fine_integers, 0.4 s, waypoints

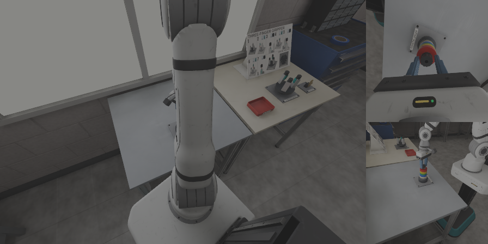R 374 -217 151, 0 0 -100, 98 21 0, 39. Camera -19 103 755, 46 -38 -80, -64 -77 0
37366,-21724,15123,-19770,-24378,9,3897

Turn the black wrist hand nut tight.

37396,-21682,15179,-13591,-28276,-39,1697
